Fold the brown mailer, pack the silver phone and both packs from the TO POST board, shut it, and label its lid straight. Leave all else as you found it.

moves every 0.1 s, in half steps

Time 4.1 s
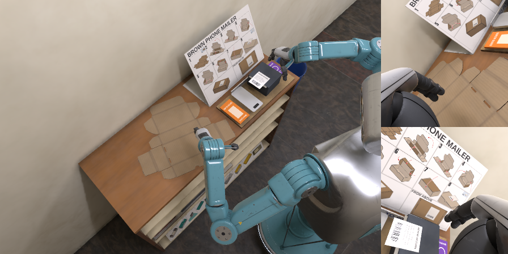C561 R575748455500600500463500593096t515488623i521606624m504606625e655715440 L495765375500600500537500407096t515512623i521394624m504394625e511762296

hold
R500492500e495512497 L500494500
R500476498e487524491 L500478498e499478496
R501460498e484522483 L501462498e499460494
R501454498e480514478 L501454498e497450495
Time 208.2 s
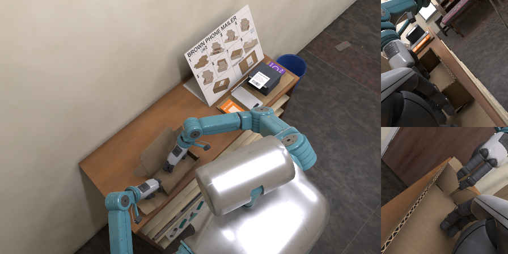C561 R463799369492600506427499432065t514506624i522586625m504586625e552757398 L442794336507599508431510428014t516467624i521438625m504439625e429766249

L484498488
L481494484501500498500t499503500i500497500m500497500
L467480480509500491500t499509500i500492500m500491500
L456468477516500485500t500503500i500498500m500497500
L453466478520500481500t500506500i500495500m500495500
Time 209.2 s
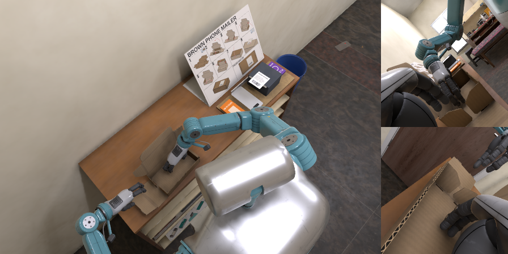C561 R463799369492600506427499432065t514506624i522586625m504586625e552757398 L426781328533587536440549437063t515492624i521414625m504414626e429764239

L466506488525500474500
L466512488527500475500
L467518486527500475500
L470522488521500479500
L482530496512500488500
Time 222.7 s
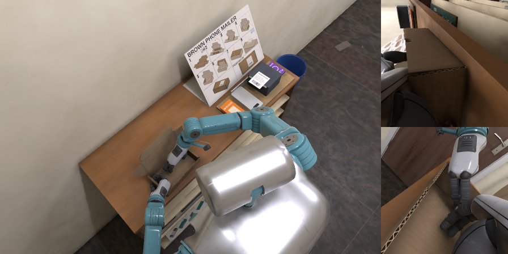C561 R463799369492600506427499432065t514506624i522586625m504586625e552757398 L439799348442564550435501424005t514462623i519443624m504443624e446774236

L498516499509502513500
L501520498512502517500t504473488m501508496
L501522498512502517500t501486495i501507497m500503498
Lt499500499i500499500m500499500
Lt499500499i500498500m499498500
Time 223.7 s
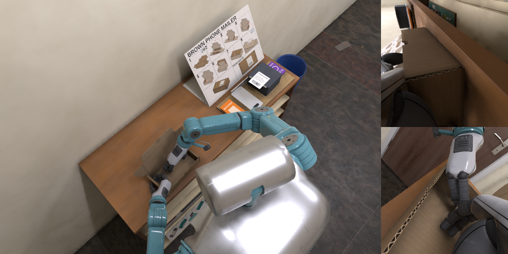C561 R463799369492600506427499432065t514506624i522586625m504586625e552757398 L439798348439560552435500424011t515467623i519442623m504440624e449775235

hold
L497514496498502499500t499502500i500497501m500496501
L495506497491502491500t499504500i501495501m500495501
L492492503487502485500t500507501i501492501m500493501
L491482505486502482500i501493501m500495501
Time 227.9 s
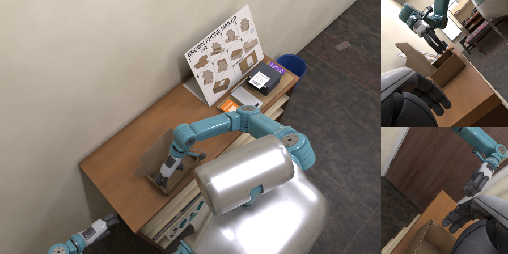C561 R462779348500600500428500431080t515499624i521594625m504594625e538752397 L401792302525593528439537430040t515481624i521426625m504426625e426757231

hold
R500496500 L500496500
R500486500e502482501 L500484500e504492506
R501470498e504464497 L500470500e506478510
R501456498e505454494 L500456500e506464510
R501446498e503450495 L500446500e504458506
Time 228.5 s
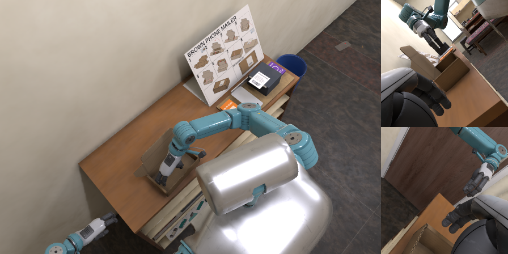C561 R462773348500600500428500431080t515499624i521594625m504594625e538746396 L401786302525593528439538430040t515481624i521426625m504426625e427753232

R500448500e503452495 L500448500e503458504
R499456502e504456495 L500456500e505460504
R500458500e505456494 L500458500e504462506
R500460500e505456494 L500460500e504460506
R500458500e505456494 L500458500e503458504
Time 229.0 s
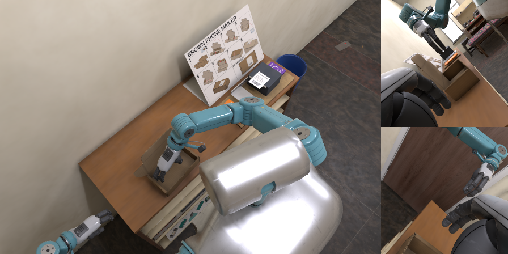C561 R462760348500600500428500431080t515499624i521594625m504594625e539734395 L401773302525593528439538430040t515481624i521426625m504426625e428742234

R500458500e503456493 L500458500e503460504
R500460500e503458493 L500460500e504460506
R500468500e506460492 L500468500e506462507
R500480500e506470492 L500480500e506470507
hold
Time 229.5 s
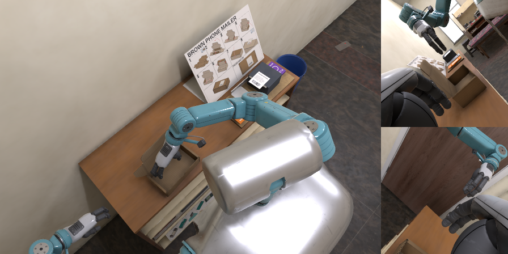C561 R462751348500600500428500431080t515499624i521594625m504594625e540723393 L401764302524593528439537430040t515481624i521426625m504426625e429732235

hold
R499500502
hold
hold
hold
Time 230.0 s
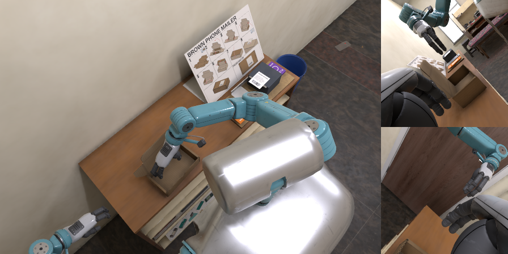C561 R462751348500600500428500431080t515499624i521594625m504594625e540723393 L401764302525593528439537430040t515481624i521426625m504426625e429732235

B501494502
B502481506
B503466510
B504454513
B505446515
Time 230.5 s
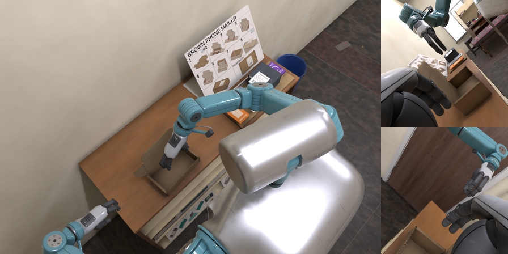C561 R471751358500600500430500428080t515499624i521594625m504594625e546723403 L411764310524593529441538428040t515481624i521426625m504426625e439732243

B506444516
B505447515
B504455513
B503466510
B502480506
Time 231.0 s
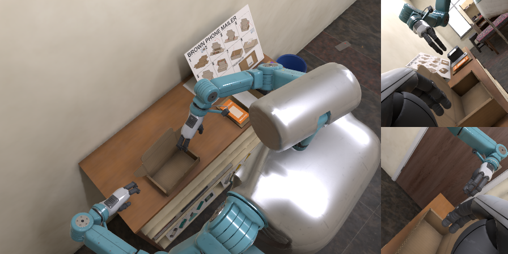C561 R484751375500600500434500425080t515499624i521594625m504594625e558723425 L427764324522593530445537425040t515481624i521426625m504426625e459732259

hold
hold
L498502496
hold
hold
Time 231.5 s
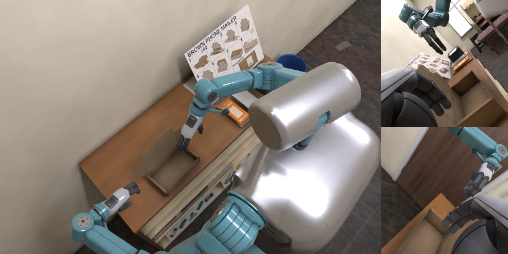C561 R483751374500600500434500425080t515499624i521594625m504594625e558723426 L426764324522593530445537425040t515481624i521426625m504426625e460732260

hold
hold
R528506532500514500500t500498500i500502500m500502500
R559514566500528500500t500493500i500507500m500507500
R575518583500532500500t500491499i500509499m500510500
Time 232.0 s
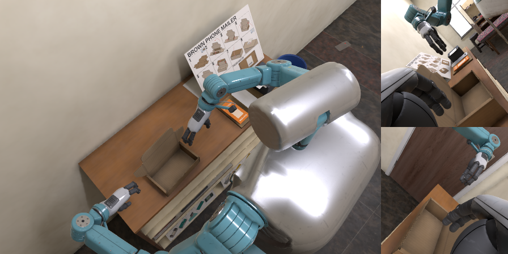C561 R491753383500600500425500434091t515494625i521600625m504599625e567724430 L427764324522593530445538426040t515481624i521426625m504426625e461732260

R571516581500532500500
R569516580500534500500
R569516580500534500500
R571516581500532500500
R569516580501532498500
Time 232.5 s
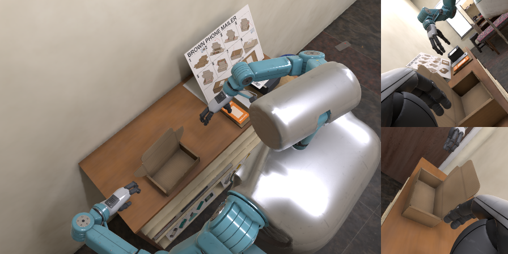C561 R510757405499600500409499459096t515490623i521604625m504605625e597721436 L427764324522593530445538426040t515481624i521426625m504426625e461732260

R568518581501532498500
R568518581500532500500
R571516581500534500500
R571516581500534500500
R569516580500532500500
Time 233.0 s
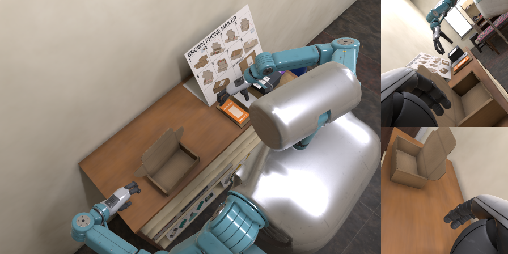C561 R529761426499600500401499489096t515490623i521604625m504605625e622707436 L427764324522593530445538426040t515481624i521426625m504426625e461732260

R569516580499532497500
R569516580501534498500
R571518581500534500500
R571516581500532500500
R569516580500532500500
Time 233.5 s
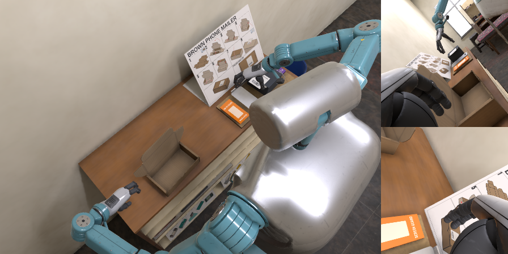C561 R548766447500600500402500519096t515490623i521604624m504605625e635687434 L427764324522593530445538426040t515481624i521426625m504426625e461732260

R569516580500534500500
R570516582500534500500
R570516582501532498500
R569518580501532498500
R569518580500534500500
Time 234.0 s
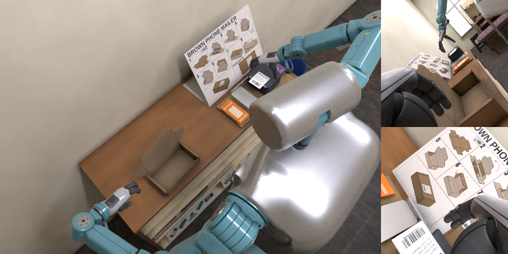C561 R566770468500600500412500548096t515490623i521604625m504605625e637676432 L427764324522593530445537426040t515481624i521426625m504426625e461732260

R570516582500534500500
R570516582501532498500
R570516582501532498500
R564524581500526500500
R554532578500518500500
